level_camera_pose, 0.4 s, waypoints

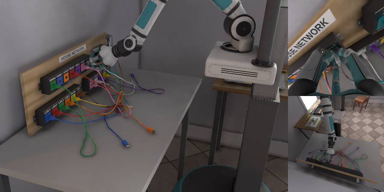R -244 521 1514, -82 49 31, 46 87 -17, 8, tips 0 -10 143, 10 -2 145, 8 10 144, -8 10 144, -11 -3 145. Base. Camera 707, 1 41 91, 100 -3 0
R439630628418549531546587483008t500500500i500500500m500500500r500500500l500500500 B500500500

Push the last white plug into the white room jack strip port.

R439630628418549531546587482000t500500501i499500500m500499500r500499500l501500500 B500501500
